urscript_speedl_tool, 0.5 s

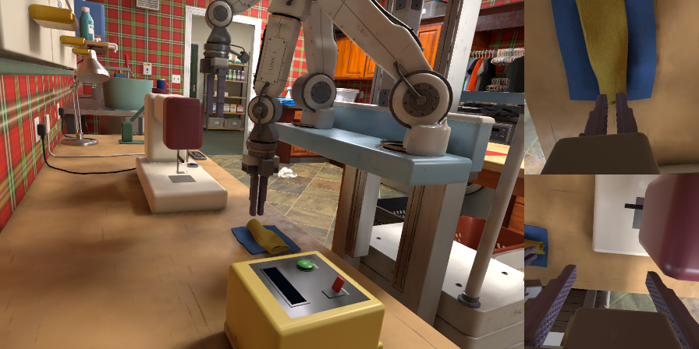R -127 68 942, 0 100 0, -42 0 91, 80. L 10 288 781, 0 100 0, -91 0 -42, 9. Camera 344, 2 24 97, 100 -8 0

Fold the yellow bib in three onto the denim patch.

speedl(in_tool([0.000, 0.000, 0.000, 0.00, 0.00, 0.00]), a=5) # right
rq_move(0) # right
speedl(in_tool([0.001, 0.001, 0.057, 0.00, 0.00, 0.00]), a=5) # left
rq_move(236) # left
